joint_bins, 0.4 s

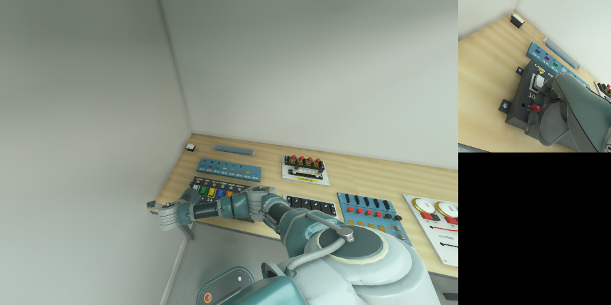R joints 36 13 -80 87 -3 -101 112, 480 5 33, 10 -8 -99, 75 -65 13, 7, tips 17 30 105, 18 61 107, 7 43 69, -10 41 60, -22 40 54. Torso joints 832. Base. Camera 124 -34 751, 60 -27 -75, -41 -91 0

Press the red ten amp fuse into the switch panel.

133 131 127 139 133 119 127 10 128 129 129 129 127 128 128 128 131 128 128 129 128 128 129 128 128 128 128
